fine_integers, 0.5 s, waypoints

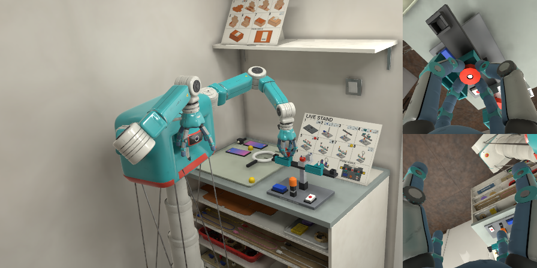R 285 -209 453, 0 0 -100, 0 100 0, 126, tips 0 -73 123, 72 0 123, 0 72 123, -72 0 123. L 380 402 183, 0 0 -100, 6 100 0, 24, tips 0 19 123, 19 0 124, 0 -18 124, -19 0 124. Base. Camera 1040 -1264 961, -53 78 -34, 84 53 -11
28486,-20936,45333,-3,-31398,3,12610,0,-7256,12321,7239,0,12327,0,7238,12328,-7239,0,12327,37976,40196,18289,-886,-31389,52,2369,0,1893,12339,1862,0,12397,0,-1816,12410,-1854,0,12374,0,0,0

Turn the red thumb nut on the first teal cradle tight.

28492,-20935,45332,-4,-31404,3,12610,0,-7253,12323,7235,0,12329,0,7235,12329,-7235,0,12329,37994,40199,18287,-1030,-31384,55,565,0,473,11545,-259,0,11089,0,354,11129,206,0,11188,-9,2,3
